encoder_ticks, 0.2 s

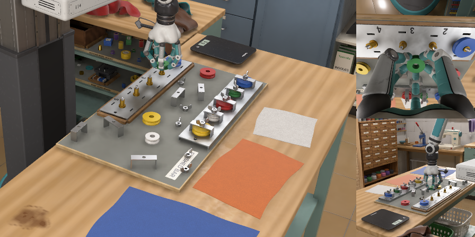R joints -14 26 134 -2 20 -30, 420 85 97, 1 -1 -100, 70 71 0, 36, tips 0 -26 146, 25 -8 146, 16 21 146, -15 21 146, -24 -8 146. Torso joints 806. Camera 1429 -1388 997, -45 72 -53, 82 57 7
1894,2341,3568,2028,2280,1705,36,0,-26,146,25,-8,146,16,21,146,-15,21,146,-24,-8,146,806

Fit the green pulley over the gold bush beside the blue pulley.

1823,2340,3593,2050,2259,1765,21,0,-15,141,11,-5,140,6,10,139,-4,9,139,-12,-3,140,806
